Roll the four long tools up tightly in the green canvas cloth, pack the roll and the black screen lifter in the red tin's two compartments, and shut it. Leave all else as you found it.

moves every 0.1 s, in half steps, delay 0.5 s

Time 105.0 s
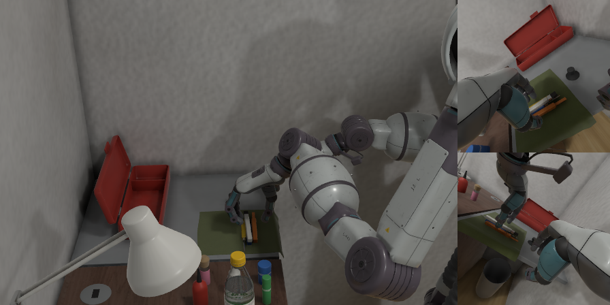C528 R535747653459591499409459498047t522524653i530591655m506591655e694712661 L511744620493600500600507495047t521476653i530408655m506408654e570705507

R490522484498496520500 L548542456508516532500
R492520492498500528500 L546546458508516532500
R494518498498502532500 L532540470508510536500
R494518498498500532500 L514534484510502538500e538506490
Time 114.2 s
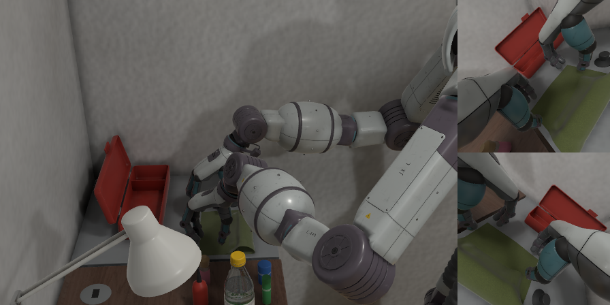C528 R481746640501600500401501487042t522527653i530589655m506589654e616704671 L480746603501600499591499460042t522473653i530411655m506411654e549682485

hold
hold
hold
R506516508 L508516502500498500500
R512534514500502500500 L516534502
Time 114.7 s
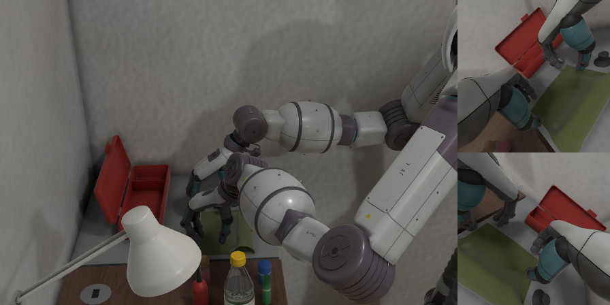C528 R481746639501600500401501487042t522527653i530589655m506589654e616704671 L480746603501600499591499460042t522473653i530411655m506411654e549682485

R512542512 L516540500500498500500
R504532506 L506528500e506506502
R500516502 L500516500
L500510498
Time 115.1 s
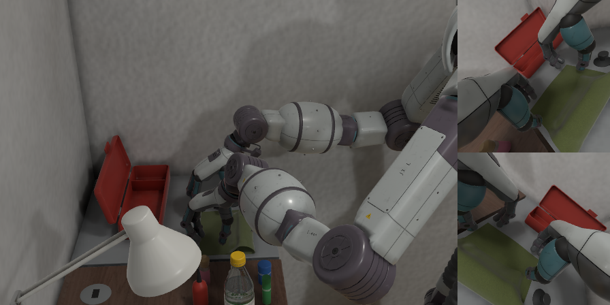C528 R482747640501600500401501487042t522527653i530589655m506589654e617705671 L481747603501600500592499460042t522473653i530411655m506411654e549683486

R500506500
Li500499500
R500506500t500502500i500499500m500499500 Lt500498500i500501500m500501500
R502508500t500505500i500496500m500496500 L502512498t500495500i500504500m500505500
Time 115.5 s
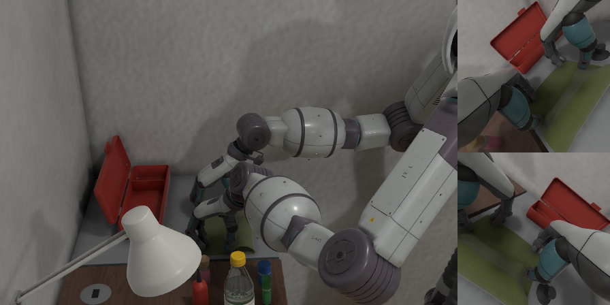C528 R483753641501600500401501488042t522527653i530589654m506589654e619706671 L483753604500600500592499461042t522474653i530412654m506411654e551684486

R504512502 L504512498t500496500
R506512502t500504500i500495500m500496500 L506512496t500496500i500504500m500505500
R508512502t500504500i500495500m500496500 L506512496t500496500i500504500m500505500
R508512502i500495500m500496500 L506512496i500505500m500505500
R508512504t500503500i500495500m500496500 L508512494t500497500m500505500
